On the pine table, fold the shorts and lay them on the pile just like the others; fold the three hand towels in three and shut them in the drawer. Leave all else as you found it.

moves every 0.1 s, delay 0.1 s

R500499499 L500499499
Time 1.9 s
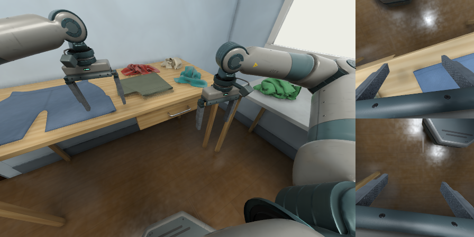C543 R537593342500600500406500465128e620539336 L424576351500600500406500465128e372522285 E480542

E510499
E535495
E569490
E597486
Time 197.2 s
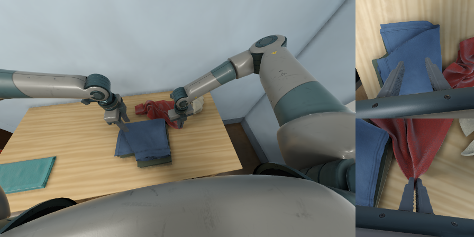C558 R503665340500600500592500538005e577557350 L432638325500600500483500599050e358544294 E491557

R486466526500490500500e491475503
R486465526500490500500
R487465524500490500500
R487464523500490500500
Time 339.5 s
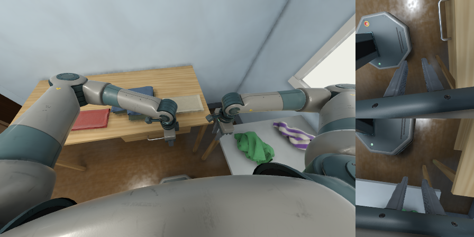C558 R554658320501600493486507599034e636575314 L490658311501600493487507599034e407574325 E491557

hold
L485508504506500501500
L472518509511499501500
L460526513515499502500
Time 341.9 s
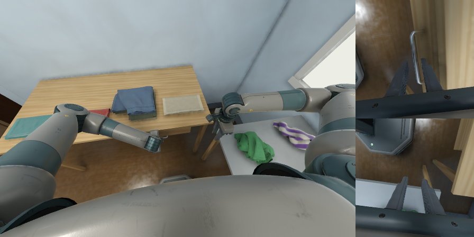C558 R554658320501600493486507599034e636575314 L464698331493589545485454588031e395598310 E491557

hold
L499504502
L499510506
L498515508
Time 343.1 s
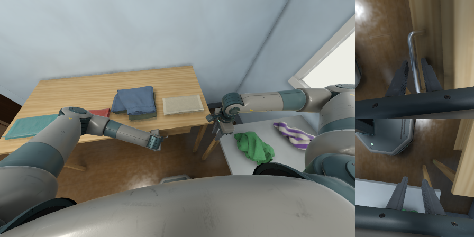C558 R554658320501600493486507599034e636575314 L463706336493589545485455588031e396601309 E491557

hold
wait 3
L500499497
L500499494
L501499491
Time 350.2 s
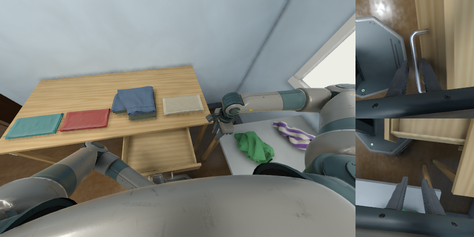C558 R554658320501600493486507599034e636575314 L475707267495595531484468594030e404632285 E491557

L499500501
hold
hold
hold
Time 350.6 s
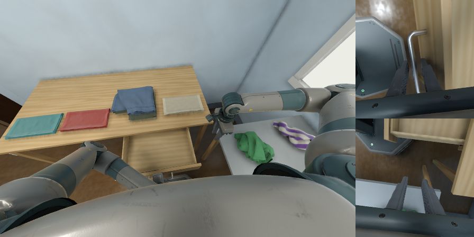C558 R554658320501600493486507599034e636575314 L475707268495595531485469594030e403631285 E491557

hold
L500489493496500499500
L501477487493500499500
L502467484490500498500e496491509
L502463486490500498500e497489512
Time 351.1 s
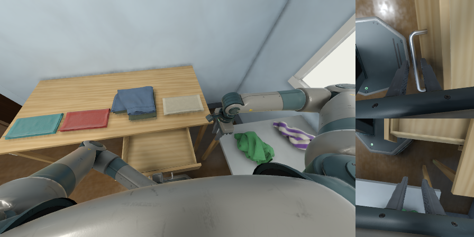C558 R554658320501600493486507599034e636575314 L475703266496596527484473595030e403631285 E491557

L502460491488501498500
L502458495487502498503
L504458500486502498500
L504461505486502498503
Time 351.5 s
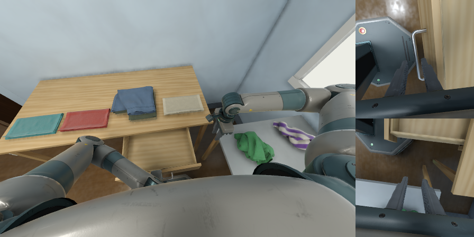C558 R554658320501600493486507599034e636575314 L476691263498599514485486598033e401627290 E491557

L505467513489502499500
L505474522492501499503
L505480535494501499500
L504484545495500499504e490465526
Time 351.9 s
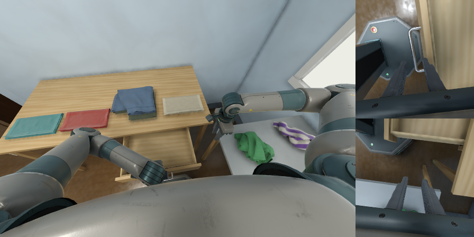C558 R554658320501600493486507599034e636575314 L477681268500600502487498599038e400620296 E491557

L504486553496500499500e489462527
R498499502500500500504 L505485558496500499503e491462525
R495499515501500500500 L506484560498500499500e495464523
R491499530503500500504 L506482561500500500504
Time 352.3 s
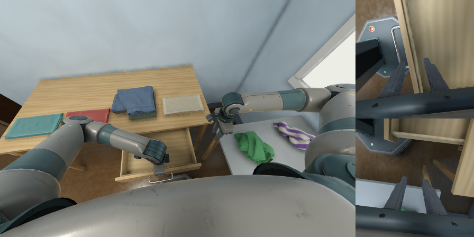C558 R554658320501600493486507599038e636575314 L479676284500600497487503599045e397609304 E491557

R488499541504500500500 L507480563502500500500
R487500546504500500504 L507478565504500500503
R486500547504500501500 L508478567504500500500
R487500546504500501504 L508479567504500500504
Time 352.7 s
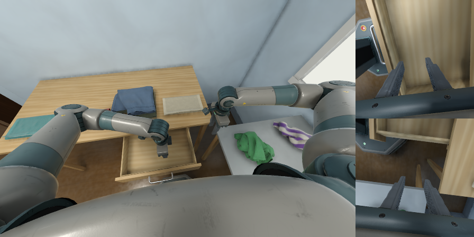C558 R550659334501600497486503599046e631575319 L482670306500600499487501599052e397596312 E491557

R487500544505500501500 L507481566504500500500
R488501543505500500504 L506484565504500500500
R488501542505500500500e484499515 L504487564504500500500
R489502541505500500504e484500514 L503490563504499500505
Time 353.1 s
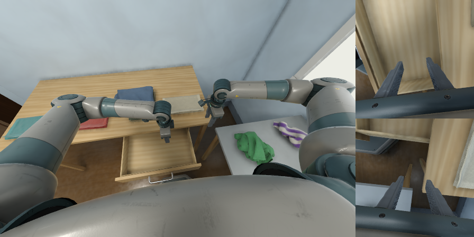C558 R546659346500600500486500599054e627576322 L483665324500600502487498599056e399591316 E491557

R490502539505500501500e485498513 L502492563504499500500
R491502537505500501504e485502511 L502493563504500500500
R491502536505500501500e486500511 L502494561504500500500
R492503535504500501504e486502510 L501494558504500501505
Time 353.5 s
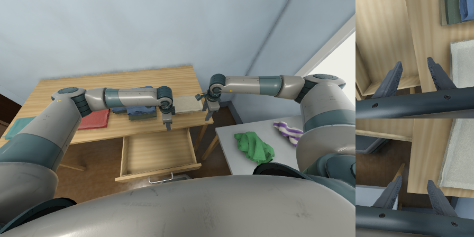C558 R544660359499600505486495599062e623575326 L484663344499600505486494599061e403585320 E491557

R493503534504500500500 L499495553504500500500
R494504532504500500500 L498497547504500500500
R494505531504500500500 L496500541
R495508529 L496504535
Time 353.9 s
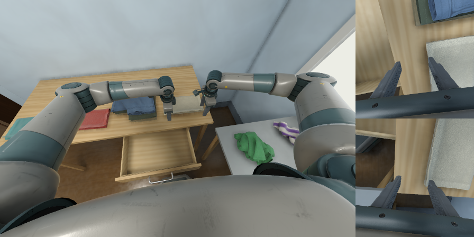C558 R542662369499600509486491599066e618576329 L484662361499600509487491599066e407582322 E491557

R495512527 L495509531502500500500
R496516525 L496514527
R496519523 L496519523
R497519521 L496521518
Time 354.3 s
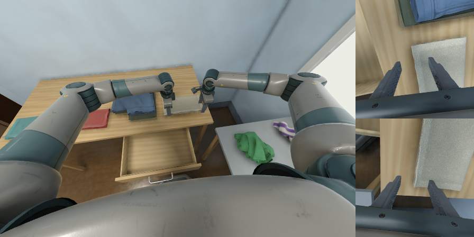C558 R540666378499599510486490599066e614578331 L483665371499600510486490599066e410583323 E491557

R498514515 L497516512
Le506502501
hold
hold
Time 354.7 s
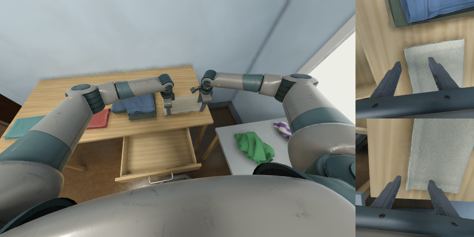C558 R540670383499599510486490599066e611580332 L483670375499599510487490599066e413585323 E491557

hold
hold
R499506499 L499507499
R499513499 L499514499
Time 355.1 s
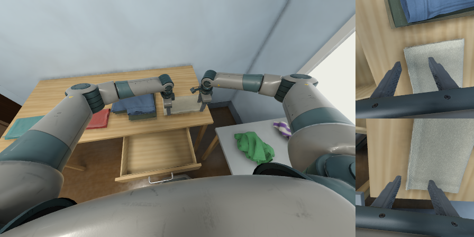C558 R540670383499599511486489598066e610580332 L483670375499599511487489599066e413584323 E491557

R499518498 L499519499
R499518499 L499519499
R499516499 L500516499
R499514499500500500494 L500514499500500500494
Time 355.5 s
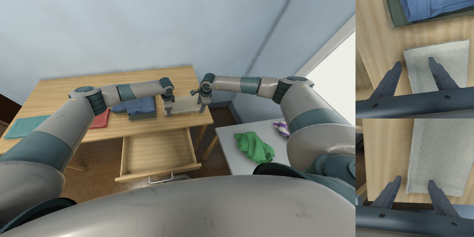C558 R540676383499599510486489599066e609583332 L483676375499599510486489599066e414587323 E491557

R499509500501500500500 L500509500501500500500
R499505502502500500490 L499505501501500500494
R499501503 L499501502502500500500
R499501503502500500494 L498501503502500500494
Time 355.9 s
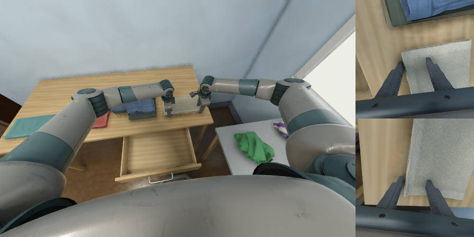C558 R540679384499599511486488598054e608585332 L483679375499599511486489598054e415589322 E491557

R499500504502500500500 L498501504503500500500
R499500504503500501492 L498501504503500501491
R499500504503500501500 L498500504503500501500
R499500504504500501495 L499500504503500501496
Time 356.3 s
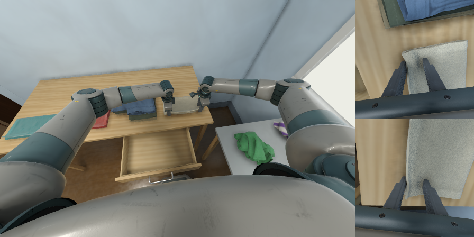C558 R539679385498599514486486598040e608585332 L483679377498599514487486598039e415589322 E491557

R499500504504500500500 L499500505504500500500
R499500504504500500493 L499500504504500500493
R499500504504500500500 L498500504504500500500
R499500504503500500495 L498500504503500500494
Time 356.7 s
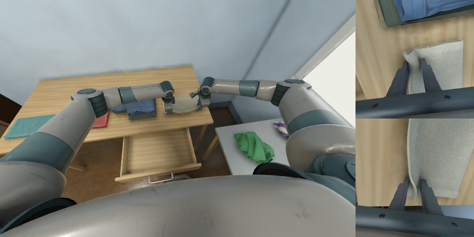C558 R539679387497598518487482597028e609585331 L482679379498598518487482597028e415589322 E491557

R499499504 L498500504
R499499504501500500490 L498500504501500500490
R499499504501500500490 L498500504501500500490
R499500503500500500492 L498500503500500500492
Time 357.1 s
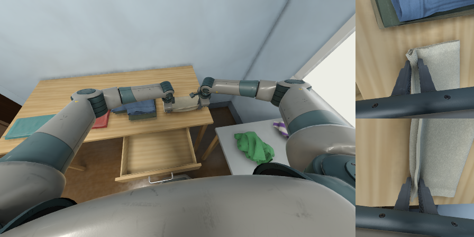C558 R539678388497598520487479597016e609585331 L482679380498598520487480597016e415589322 E491557

R499500502500500500492 L498500502500500500492
R500501501500500500493 L498501502500500500493
R500501501500500500493 L499501501500500500493
R500501500500500500494 L499501500500500500494
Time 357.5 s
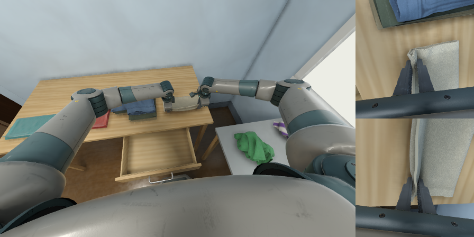C558 R539678389497598521487479597013e609585332 L482678381498598520487479597013e415589322 E491557

R500501500500500500494 L499501500
R500501500500500500494
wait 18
R500491501 L498490502
R499480503499500500500 L498479504499500500500
R499470503 L498469505
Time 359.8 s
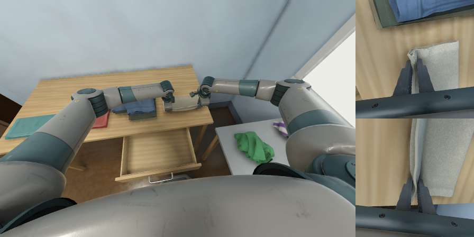C558 R539678389497598520486479597012e609585332 L482678381498598520487480597013e415589323 E491557

R499464502498500499500 L499465503498500500500e498478507
R499461500498500499500 L499462500498500500500
R499461498498500499500 L499461498498500500500
R500459497497500499500 L499459496497500500500
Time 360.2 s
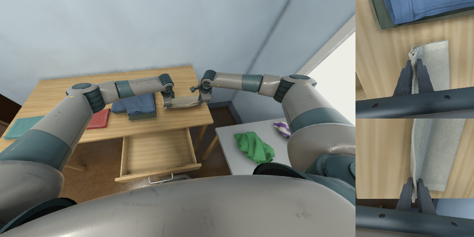C558 R539668390497598519486481597012e610580332 L482669382498598519487481597012e414583324 E491557

R500458494496500499500 L499458494496500500500
R501456490496500500500e504475505 L500456490496500499500
R502456485496500499500e506476503 L501456485496500499500
R502461481496500499500 L502460481496500499500
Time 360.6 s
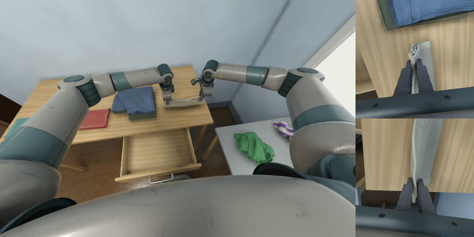C558 R539656389498599515486484598012e611574334 L482656381498599515487485598012e412576325 E491557

R502467478496500499500 L502467478496500500500
R501476474496500499500 L501477474496500500500
R500484470 L499485470
R497490464497500500500 L497490464497500500500
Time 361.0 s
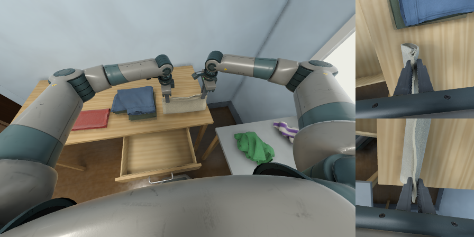C558 R540645383498599512486488598012e614568333 L483645375499599511486488598012e409571326 E491557

R494492458 L494493458e481498494
R492494454498500500500 L491494453498500500500
R490495452498500499500 L489495451498500500500
R487496454 L487496453
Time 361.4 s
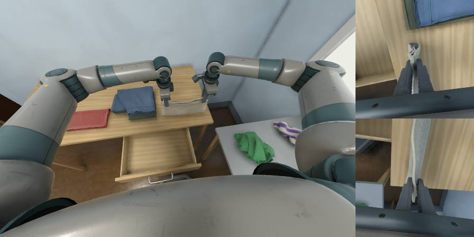C558 R538642371498600510486490599012e617567331 L482643363499600510486490599012e404570324 E491557

R486498457498500499500 L485498456498500500500
R483499462 L483499461
R480500466500499500500 L480500465499499500500
R475501469 L475501469500499500500
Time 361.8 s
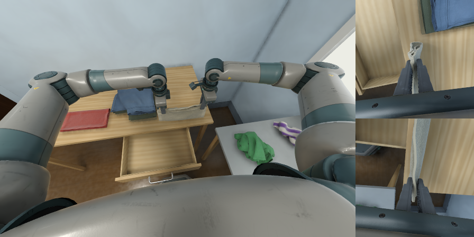C558 R535642358499600508486492599012e617568332 L478642350499600508486492599012e397571322 E491557

R471502471501499501500e478505512 L471502470501499500500
R467503473502499501500e473508514 L467503472502500500500
R465504474 L465504473502500500500
R463505474502500500500 L463506474502500500500
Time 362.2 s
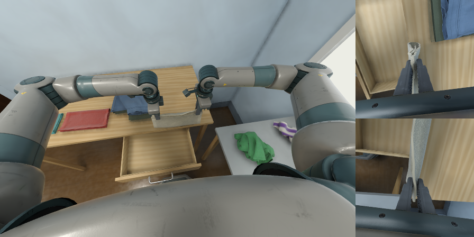C558 R527643349499600509485491598012e612570335 L470643341499600509485491598012e388572317 E491557

R462506476502500500500 L462507474
R462507477502500500500 L462508475502499501500e465500474
R464508478502499500500 L463508477
R466509479502499501500 L466509479502499501500
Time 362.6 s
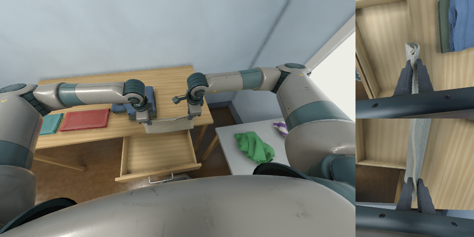C558 R515644342499599511485489598012e601574340 L459645333499599511485489598012e376573309 E491557

R469510481503499501500 L469510480502500501500
R472513483504500501500 L472513482503500501500
R475516485505500501500 L475516484505500501500
R477521486506499501500 L477521485506499501500
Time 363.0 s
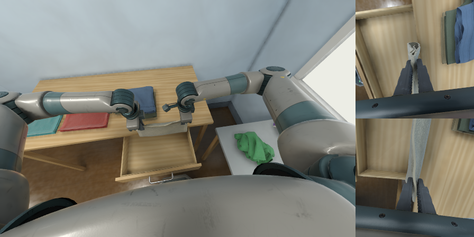C558 R505648336498599514485486598012e590580342 L449648327498599514485486598012e367574301 E491557

R479526487506499501500 L479525486506499501500
R481530489506499501500 L481530488507499501500
R483531491506500501500 L483531490507500501500
R488524493505500501500 L488524492
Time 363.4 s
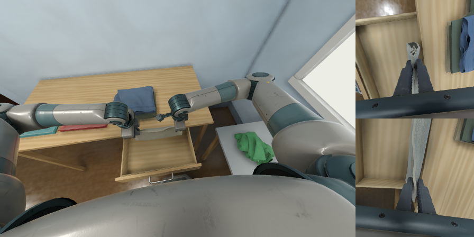C558 R498656332497598520484480597012e582587342 L442656323497598520484480597012e362578293 E491557

hold
hold
R500501499
hold
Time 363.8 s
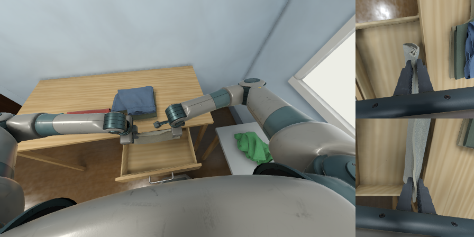C558 R495662331496597524484476596012e578592341 L439662321496597524484476596012e360582288 E491557

hold
hold
hold
R502499499
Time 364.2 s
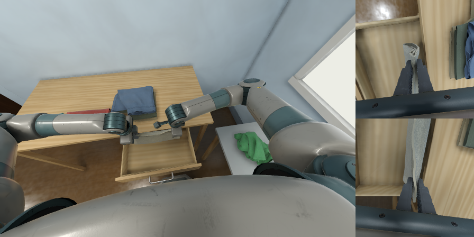C558 R495662331496597524484476596012e578592341 L438662321496597524484476596012e359582288 E491557

R503499499 L502499500
hold
hold
hold
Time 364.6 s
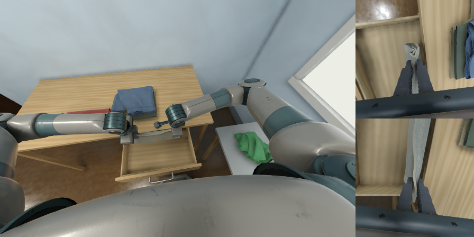C558 R495662331496597524484476596012e578592341 L439662321496597524484476596012e360582288 E491557

hold
hold
hold
hold
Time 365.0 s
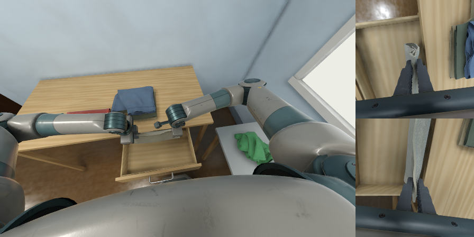C558 R496662331496597524484476596012e578592341 L439662321496597524484476596012e360582288 E491557

R500512506503500500500 L500512506503500501500
R499526513504500501500e501509496 L499525512505500501500
R499536515506500501500 L499536514506500501500
R499538513507500501500 L499538513507500501500
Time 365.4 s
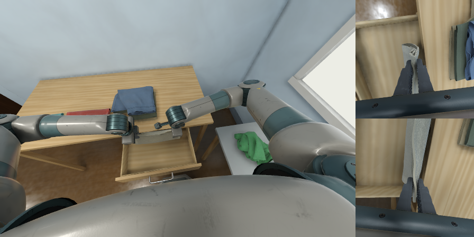C558 R495666333496597526484474595012e578593340 L439666324496596526484474595012e360584288 E491557

R500536509507500501500 L499536508507500501500e506520495
R500532504507500501500 L500532504507500501500
R501529497506500501500 L501528498506500501500
R502525491505500501500 L502525491505500501500
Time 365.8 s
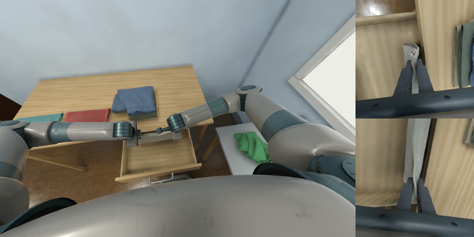C558 R495677336495594532485467593012e578599338 L438677326495595532485467593012e362590287 E491557

R503523483504500501500 L503523483504500501500
R504522477503500501500 L503522476504500500500
R504524470 L504524470
R505527467 L504527467501500500500
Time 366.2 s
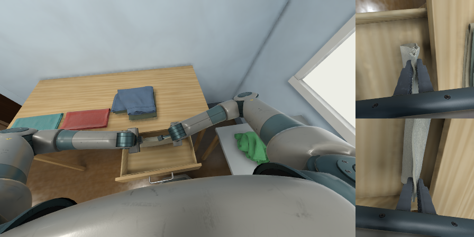C558 R496685331495593536485463592012e578605334 L439685322494593536485463592012e363597283 E491557

R505530465500499500500 L505529465
R505531465499500500500 L506531465499500500500
R505530466498500500500 L505530466498500500500
R505529468497500500500 L505529468497500500500e506516490
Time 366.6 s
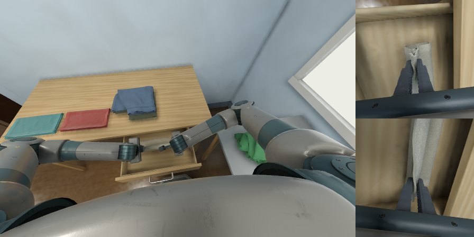C558 R497694321494593536485464592012e577613329 L440694311494593536485464592012e364604278 E491557

R505527472496500499500 L504526472496500500500
R504525475495500499500 L504524476495500499500
R503521480495500499500 L503521480495500499500
R503517483495500500500 L503517483495500499500
